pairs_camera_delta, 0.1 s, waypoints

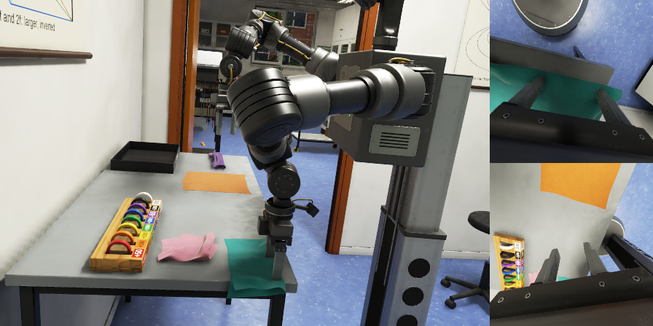R -62 -105 1297, -9 97 24, 84 -5 53, 44. L 67 237 926, -9 97 25, 10 25 -96, 95. Base. Camera 464, 9 -97 -25

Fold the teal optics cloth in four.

R: position x=+0 y=+0 z=+0 rotation rx=+0.1 ry=+0.5 rz=+0.0 | L: position x=-1 y=+1 z=+0 rotation rx=+0.0 ry=+0.6 rz=+0.2
